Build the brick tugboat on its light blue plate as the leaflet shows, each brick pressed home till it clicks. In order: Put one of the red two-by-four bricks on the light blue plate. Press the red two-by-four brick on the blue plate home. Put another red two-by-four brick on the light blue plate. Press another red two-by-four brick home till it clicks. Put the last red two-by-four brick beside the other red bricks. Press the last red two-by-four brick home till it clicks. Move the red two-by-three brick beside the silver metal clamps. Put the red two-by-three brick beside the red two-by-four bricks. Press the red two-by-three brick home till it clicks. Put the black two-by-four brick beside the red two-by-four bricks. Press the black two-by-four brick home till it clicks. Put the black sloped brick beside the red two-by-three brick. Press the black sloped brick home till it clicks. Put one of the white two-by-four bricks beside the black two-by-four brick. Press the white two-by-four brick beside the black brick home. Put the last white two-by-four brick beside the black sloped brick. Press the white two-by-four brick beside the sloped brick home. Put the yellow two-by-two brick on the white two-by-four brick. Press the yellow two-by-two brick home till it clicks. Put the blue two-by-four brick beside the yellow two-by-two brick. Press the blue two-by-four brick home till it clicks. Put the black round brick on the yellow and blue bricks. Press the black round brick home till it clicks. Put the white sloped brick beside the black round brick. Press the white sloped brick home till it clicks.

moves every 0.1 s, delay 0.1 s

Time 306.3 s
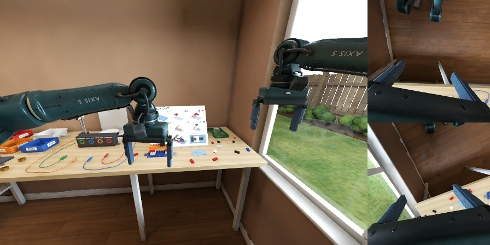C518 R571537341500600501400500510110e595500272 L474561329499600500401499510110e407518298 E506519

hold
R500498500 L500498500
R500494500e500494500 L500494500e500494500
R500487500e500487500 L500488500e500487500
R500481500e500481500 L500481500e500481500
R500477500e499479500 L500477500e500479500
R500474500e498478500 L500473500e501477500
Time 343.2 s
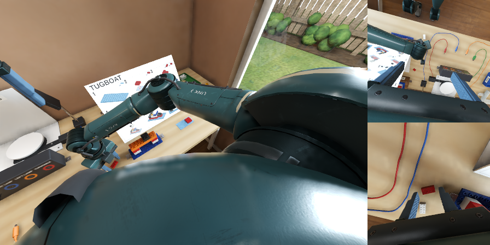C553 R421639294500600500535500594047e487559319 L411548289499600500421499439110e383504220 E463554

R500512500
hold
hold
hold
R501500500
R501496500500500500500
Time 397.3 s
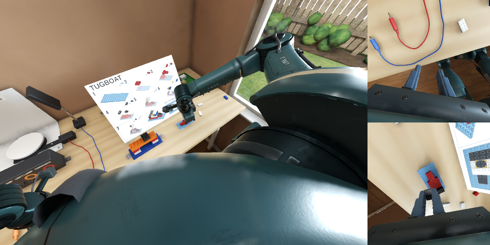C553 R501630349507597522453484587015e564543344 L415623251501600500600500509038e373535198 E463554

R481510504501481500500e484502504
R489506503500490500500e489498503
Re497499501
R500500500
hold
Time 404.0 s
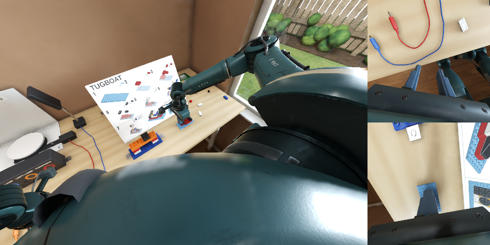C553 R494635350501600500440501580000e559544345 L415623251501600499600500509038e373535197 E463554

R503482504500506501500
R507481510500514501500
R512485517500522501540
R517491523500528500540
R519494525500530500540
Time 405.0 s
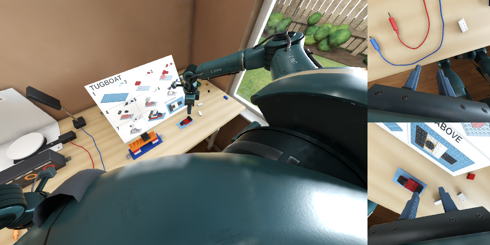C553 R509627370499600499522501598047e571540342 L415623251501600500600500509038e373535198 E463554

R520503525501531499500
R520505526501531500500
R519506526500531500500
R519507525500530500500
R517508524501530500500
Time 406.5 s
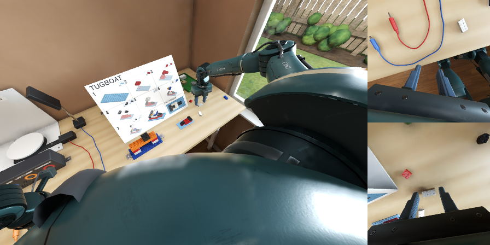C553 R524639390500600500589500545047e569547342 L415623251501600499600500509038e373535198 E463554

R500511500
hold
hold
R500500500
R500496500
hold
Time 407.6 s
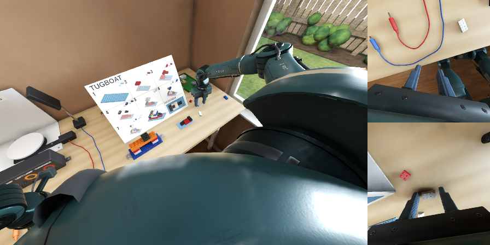C553 R524640390500600500589500545040e568547342 L415623251501600499600500509038e373535198 E463554

R500500500500500500464
hold
hold
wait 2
R499490499500497500500
R498481497499493500500
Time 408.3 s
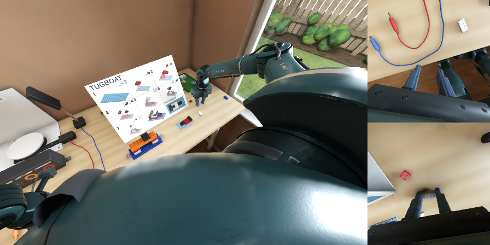C553 R525639390500600500589500545031e569547342 L415623251501600499600500509038e373535198 E463554

R495477493498484501500e507487499
R492481488496476501500
R488484483495471500500
R486487480495469500500
R485490478495468500500
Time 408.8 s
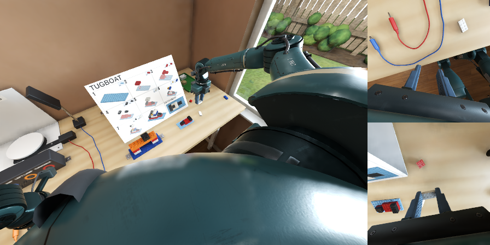C553 R521629384501600495567503574031e571542341 L415623251501600499600500509038e373535197 E463554

R485492477495467499500
R484494476495467498500
R484495477496468498500
R483497476496468498500
R484499476496468497500e485498505
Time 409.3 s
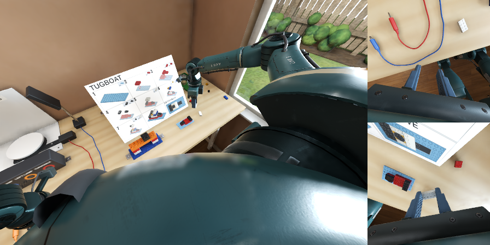C553 R513625372508599490514509599031e567541343 L415623251501600499600500509038e373535197 E463554

R484501476496468496500e481498506
R484503477497468497500e483497505
R485506477497468497500e481500505
R486508479498470496500e481503504
R490512484499476496500
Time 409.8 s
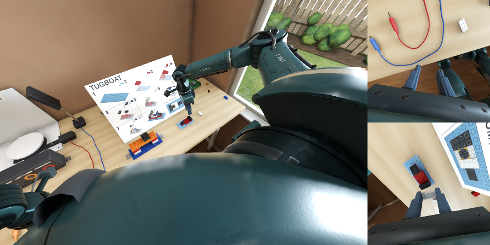C553 R505627360520598493459515590031e558541346 L415623251501600499600500509038e373535197 E463554

R493515490499483498500
R497511495499491499500
hold
R500500500
hold
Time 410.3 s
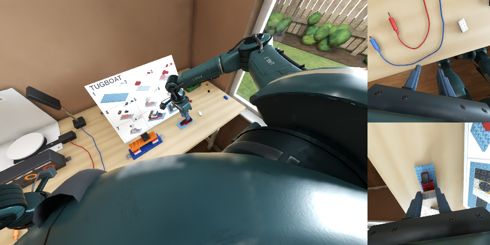C553 R502632356524597496441518579031e554543346 L415623251501600499600500509038e373535198 E463554

hold
R501501499
R503503498501502501500
R503507499
R501509500
R500509500
R500507500
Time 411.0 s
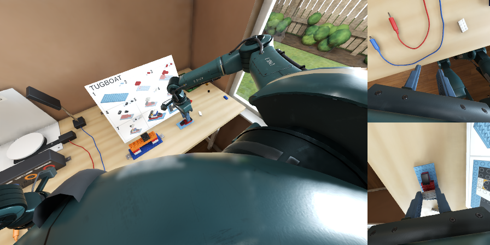C553 R503635356523597497442517580031e554545346 L415623251501600499600500509038e373535198 E463554

R500504500
hold
hold
R500501500500500502500
R500500500501501504500
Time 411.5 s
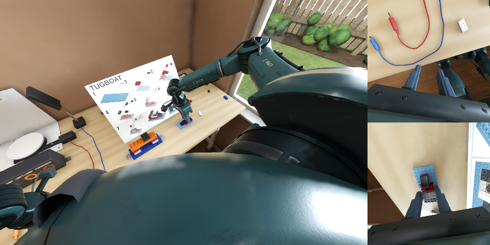C553 R503636356523597497442516580031e554545346 L415623251501600500600500509038e373535198 E463554

R501500499501501504500
R502500499
R502500499499500502500
R502500500498500502500
R502500500500500501500
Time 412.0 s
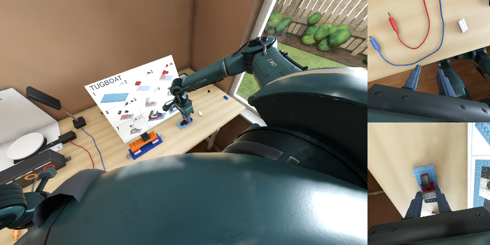C553 R504636355518598496442513581031e558545345 L415623251501600499600500509038e373535198 E463554

R501500500503499499500
R501501500
R500503500501500500500
R501505500500501506500
R502506500500501511500
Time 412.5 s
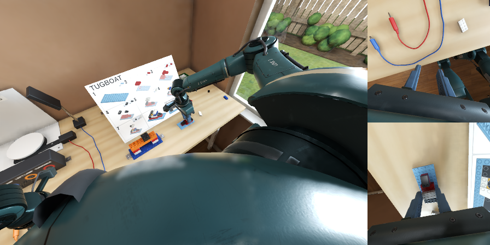C553 R504636356516599499442510581031e560545345 L415623252501600500600499509038e373535198 E463554

R502507500500501513500
R502507500500501511500
R502507499500500506500
R502507499500500502500
hold
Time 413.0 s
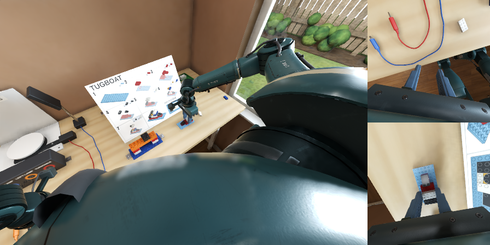C553 R504636356500600500441500581031e568545343 L415624252501600500600500509038e373535198 E463554

hold
R501503500500500500510
R500501500
R499498501
R499497500
R500494500
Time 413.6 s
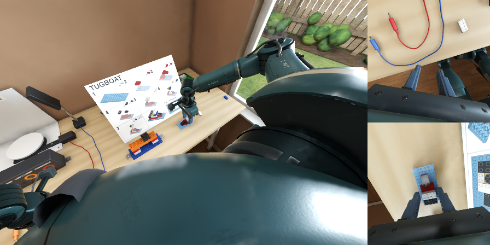C553 R504636356500600500441500581041e568544342 L415623251501600499600500509038e373535198 E463554

R500491500
R501493501
R502497502
R502500502
R501500501
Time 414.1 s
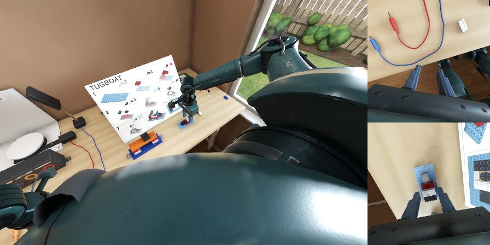C553 R504634356500600500441500581041e570543342 L415623251501600500600500509038e373535198 E463554

hold
R500500500499500500472
hold
hold
hold
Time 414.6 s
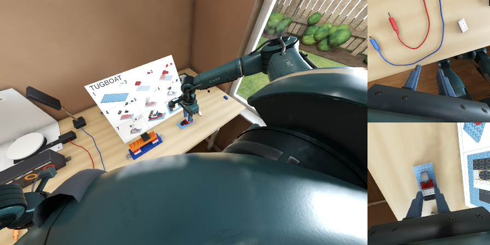C553 R505634356500600500441500581019e570543342 L415623251501600499600500509038e373535198 E463554

hold
hold
R500501499
R500506499
R500511500
R501513500499500501500
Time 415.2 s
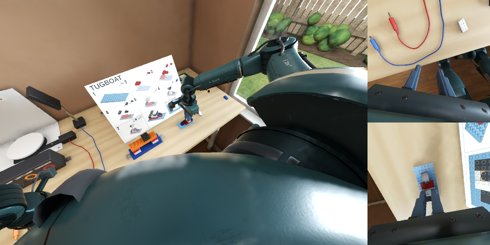C553 R504635356500600500441500581013e569544342 L415623252500600500600500509038e373535198 E463554

R501517501498500501500
R501517500500500499500
R501518500503500498500
hold
R501518501499500501500
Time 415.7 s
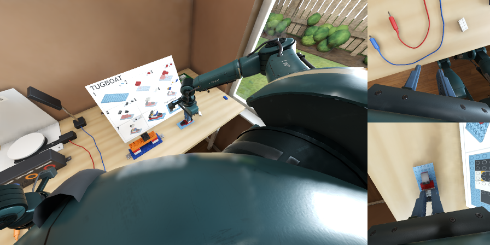C553 R504635357501600502441499581013e568545343 L415624252500600500600500509038e373536199 E463554

hold
hold
R501519501499500500500
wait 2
R501509500e498499501
R501499499 L498500501
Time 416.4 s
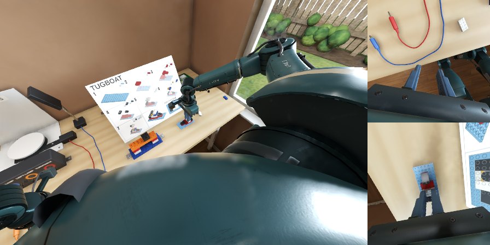C553 R504635357500600501441500581013e569544343 L415623252500600500600500509038e373535198 E463553

R504490494 L491499495
R505482486500499500500 L483497486e503503469
R497481471500497500500 L475497477501500500500e507505454
R487485458500496500534 L470499474
R477491453500495500500 L472502477
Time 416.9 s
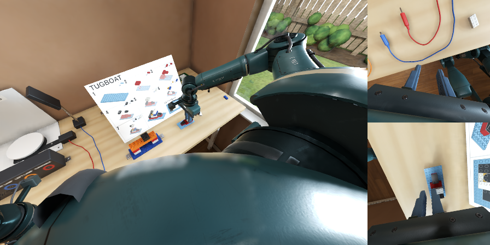C553 R504628345500600500439500579013e572541341 L405622243501600500600499509038e376536181 E463554

R471494453500495500500 L478504482
R466497455499495500500e461505511 L488504490
R463499457499495500500e455504511
R462500458500495500500 L499501500
R462501459500495500500
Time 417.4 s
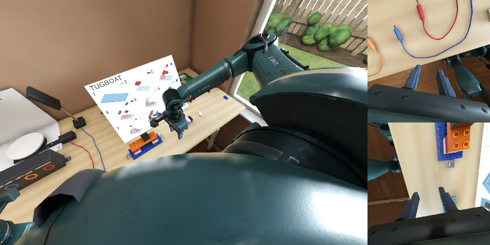C553 R486626322501600500432500573047e552544346 L399624238501600500600499509038e378537173 E463554

R460501460499495501500 L500500500
R459503461499495501500
R458503463500495500500e443510492
R458504464500495500500e443507488
R456504465500495500500e445509483
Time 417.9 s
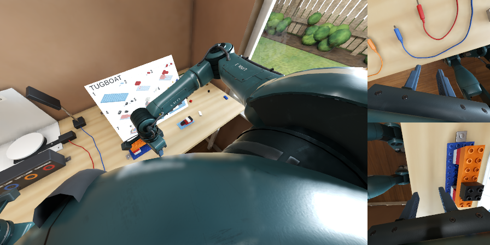C553 R465627302501600500425500567047e523549344 L399623238501600500600500509038e378537173 E463554

R456505465500495501500e449511479
R455505467500495501500
R454506470500495501500
R451508474500495500500
R452509478500495500500
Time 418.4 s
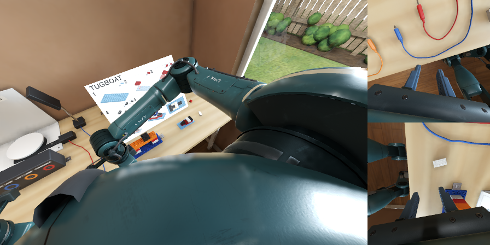C553 R441631285501600500420500560047e497555330 L399623238500600500600500509038e378537173 E463554

R459510488500496501500
R467509498500497501500
R481506503
hold
hold
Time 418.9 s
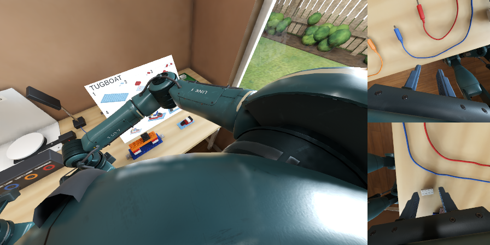C553 R427634282501600500417500556047e488558321 L399624238501600500600499509038e378537173 E463554

hold
R503505500500503500500
R506511499500506500500
R506518499500505500500
R503520500
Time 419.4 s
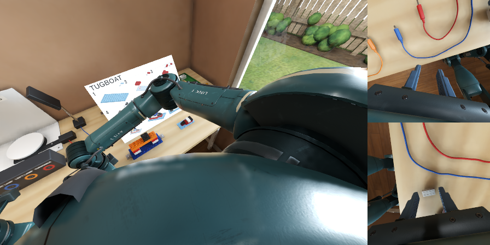C553 R429638282500600500421500561047e489560321 L399623238501600500600499509038e378537173 E463554

R500514500
hold
R500503500
hold
hold
R500499500
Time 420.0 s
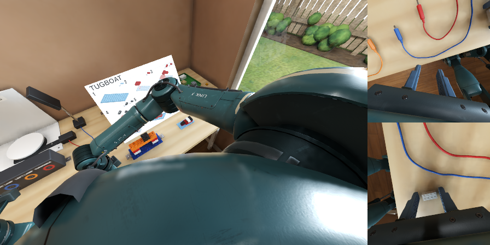C553 R429641282500600500421500561046e489561320 L399624238500600500600500509038e378537173 E463554

R500496500
R500495500
hold
hold
R500500500500500500460
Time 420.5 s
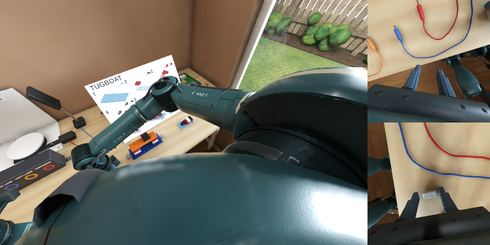C553 R429639282500600500421500561047e489561321 L399623238501600500600499509038e378537173 E463554

R500500500500500500460
R500500500500500500460
R500500500500500500465
hold
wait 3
R506490498
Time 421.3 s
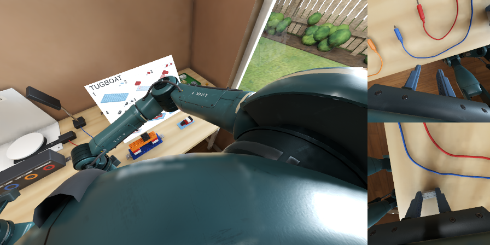C553 R429639282500600500421500561031e489561321 L399624238501600500600499509038e378537173 E463554

R515481498500501499500
R528477504499503498500
R540479512498504497500
R546482520497504497500
R547486525497504497500
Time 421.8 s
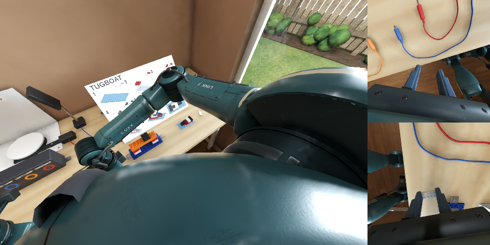C553 R442630285502600499423503564031e500555332 L399624238501600500600499509038e378537173 E463554

R545489530497504497500
R544491533497504497500
R543493535498504497500
R542495536498504497500
R541496537498504496500
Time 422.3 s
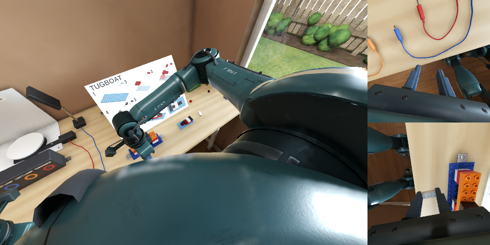C553 R465625301506600494428509569031e526549344 L399624238501600500600499509038e378537173 E463554

R540497538497505496500
R538498539497505497500e548489505
R538500540497504498500e547488502
R536501541498504498500
R535502542498504497500
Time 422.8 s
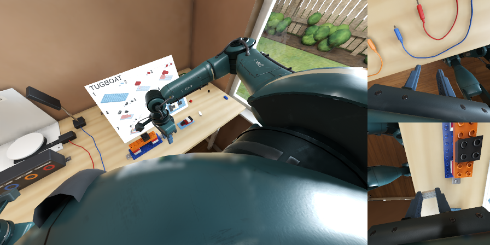C553 R485624321510599488434516574031e551544346 L399623238501600500600499509038e378537173 E463554

R533503543498504497500
R531505545497504497500
R525508546497504498500
R518512546498504498500
R506515537499503498500
